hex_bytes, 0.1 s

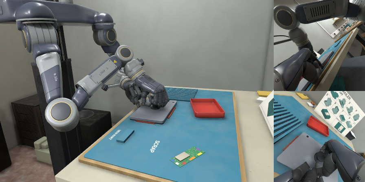R 61 277 692, 3 100 -2, 92 -3 -40, 18, tips 16 19 106, 18 61 109, 7 43 74, -10 40 66, -22 39 60. L -6 273 726, 36 70 -62, -20 71 68, 0, tips 21 -44 80, 18 -45 124, 6 -44 75, -10 -40 66, -22 -39 60. Base. Camera 1140, -1 28 96, 100 5 0

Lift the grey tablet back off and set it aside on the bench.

800800800800800800F1A8078737E180C7B87BE8008007EA8008007ED8048067EE7EB7F8822800800800FFF80080080080780B7F4800800800800800800800800800800800800
